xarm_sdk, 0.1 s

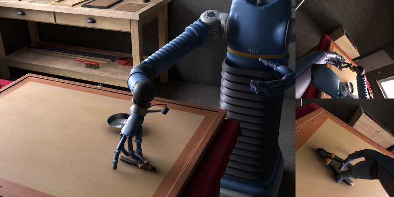R 997 -231 45, -1 14 -99, 95 -30 -5, 58, tips 14 35 145, 25 60 142, 5 154 132, -11 57 139. L 702 127 318, 6 -99 12, -96 -2 30, 116, tips 15 27 139, 23 -111 142, 6 -111 142, -11 -111 137. Camera 2034 338 894, -79 -40 -46, -43 90 -4
right.set_servo_cartesian([996.5, -230.6, 44.5, -177.0, -7.8, 72.0])
right.set_gripper_position(422)
right.move_thumb(14.5, 34.6, 145.4)
right.move_index(24.7, 60.5, 142.0)
right.move_middle(5.0, 154.0, 132.2)
right.move_ring(-11.5, 56.9, 138.7)
left.set_servo_cartesian([702.2, 127.2, 317.8, 67.7, -71.4, 24.6])
left.set_gripper_position(850)
left.move_thumb(15.1, 26.8, 138.8)
left.move_index(23.1, -110.9, 142.2)
left.move_middle(6.0, -110.8, 142.1)
left.move_ring(-10.6, -111.5, 137.5)

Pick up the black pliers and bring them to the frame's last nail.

right.set_servo_cartesian([996.8, -231.1, 43.5, -177.0, -7.9, 72.0])
right.set_gripper_position(315)
right.move_thumb(16.6, 67.0, 138.4)
right.move_index(22.4, 47.2, 136.8)
right.move_middle(5.0, 154.0, 132.3)
right.move_ring(-10.6, 45.2, 133.8)
left.set_servo_cartesian([702.4, 126.9, 317.8, 67.6, -71.4, 24.7])
